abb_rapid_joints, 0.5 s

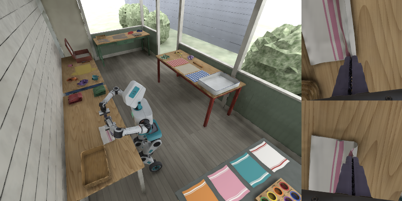R joints 109 49 -104 102 -78 85 -48, 467 -232 110, 3 3 -100, -98 -17 -4, 2. L joints 112 14 -108 98 108 -75 -2, 424 13 96, 4 -1 -100, -99 -17 -4, 3. Torso joints 285. Base. Camera 264 1223 1506, -21 -74 -64, -95 31 -5
T_ROB_R: MoveAbsJ [109.2,49.0,-104.3,102.4,-78.0,85.3,-48.3], vmax, fine, tool0;
T_ROB_R: g_MoveTo 1.7;
T_ROB_L: MoveAbsJ [112.5,14.4,-107.7,98.3,108.3,-74.8,-1.8], vmax, fine, tool0;
T_ROB_L: g_MoveTo 2.8;
Set_torso [284.8];
Set_base [0.0,0.0,0.0];

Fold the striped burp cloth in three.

T_ROB_R: MoveAbsJ [109.4,49.5,-104.2,103.4,-76.8,87.0,-47.8], vmax, fine, tool0;
T_ROB_R: g_MoveTo 0.0;
T_ROB_L: MoveAbsJ [112.0,14.5,-106.9,98.7,109.9,-75.6,-1.6], vmax, fine, tool0;
T_ROB_L: g_MoveTo 5.7;
Set_base [-0.1,0.0,0.0];
